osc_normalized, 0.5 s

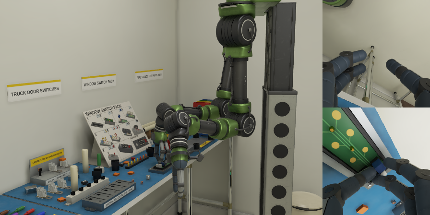R 412 89 34, -13 42 -90, -64 66 41, 1, tips 0 -9 142, 12 19 147, -12 0 141. L 271 521 73, 0 0 -100, -22 98 0, 29, tips 0 24 145, 12 -23 146, -12 -23 146. Base. Camera 125 1670 545, 17 -97 -16, -98 -17 -1

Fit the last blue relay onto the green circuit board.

[-0.026, 0.010, 0.082, -0.092, -0.062, 0.119, 0.55, 0.000, -0.067, 0.021, 0.000, 0.009, -0.004, 0.000, 0.099, 0.026, 0.000, 0.000, 0.000, 0.000, 0.000, 0.000, 0.53, 0.000, 0.000, 0.000, 0.000, 0.000, 0.000, 0.000, 0.000, 0.000, 0.000, 0.000, 0.000]
